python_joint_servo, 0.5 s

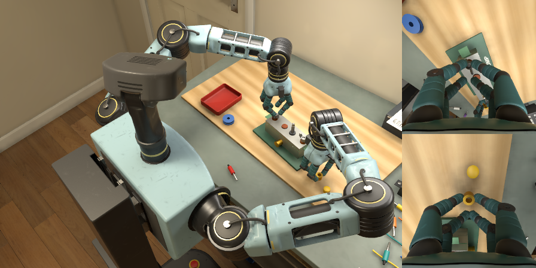R joints 105 40 -112 101 -81 76 63, 477 -157 45, 0 0 -100, -100 8 0, 15, tips 19 -16 130, 19 16 131, -19 6 131, -19 -5 132. L joints 112 17 -111 77 -67 82 22, 529 62 126, 0 0 -100, 85 -52 0, 5, tips 19 11 131, 19 -10 131, -19 -11 131, -19 11 131. Torso joints 660. Base. Camera -168 -531 1033, 37 56 -75, 77 -63 -9
right.servo_j([1.826, 0.697, -1.947, 1.762, -1.416, 1.328, 1.094])
right.gripper.move(0.015)
right.move_thumb(0.019, -0.016, 0.130)
right.move_index(0.019, 0.016, 0.131)
right.move_middle(-0.019, 0.006, 0.131)
right.move_ring(-0.019, -0.005, 0.132)
left.servo_j([1.951, 0.300, -1.936, 1.335, -1.162, 1.424, 0.391])
left.gripper.move(0.005)
left.move_thumb(0.019, 0.011, 0.131)
left.move_index(0.019, -0.010, 0.131)
left.move_middle(-0.019, -0.011, 0.131)
left.move_ring(-0.019, 0.011, 0.131)
torso.move(0.660)
base.move(0.000, 0.000, 0.000)

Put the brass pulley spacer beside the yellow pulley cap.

right.servo_j([1.816, 0.697, -1.953, 1.763, -1.427, 1.317, 1.097])
right.gripper.move(0.000)
right.move_thumb(0.019, -0.012, 0.130)
right.move_index(0.019, 0.007, 0.128)
right.move_middle(-0.019, -0.003, 0.127)
right.move_ring(-0.019, 0.004, 0.127)
left.servo_j([1.951, 0.304, -1.937, 1.340, -1.163, 1.423, 0.391])
left.move_thumb(0.019, 0.010, 0.131)
left.move_index(0.019, -0.011, 0.131)
